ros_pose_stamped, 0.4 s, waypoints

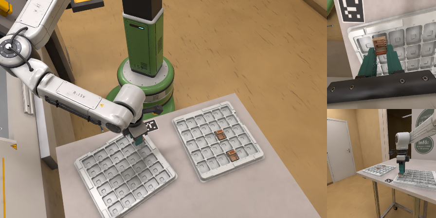R 643 338 60, -1 0 -100, 54 84 0, 25. Camera 1007 598 856, -53 -23 -82, -40 91 1
pose: {position: {x: 0.6434, y: 0.3384, z: 0.0605}, orientation: {x: -0.283, y: -0.959, z: 0.000, w: 0.003}}
gripper: {position: 0.0248}

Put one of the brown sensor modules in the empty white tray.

pose: {position: {x: 0.6443, y: 0.3367, z: 0.0541}, orientation: {x: -0.268, y: -0.963, z: -0.002, w: 0.000}}
gripper: {position: 0.0002}
